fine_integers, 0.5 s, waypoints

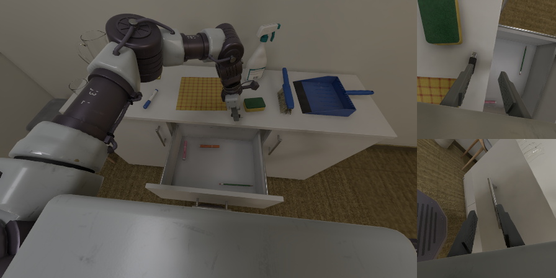R 124 -49 96, 62 71 -33, 47 0 88, 41. L 562 -80 279, -2 -28 -96, -100 8 0, 53. Camera 121 5 780, 52 5 -86, 10 -100 0
12384,-4949,9635,12369,20654,16834,4050,56189,-7951,27911,19794,-21521,2860,5283

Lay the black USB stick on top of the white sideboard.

12477,-5056,9675,12370,20695,16738,4050,50955,-7847,31911,19767,-21494,2837,6927
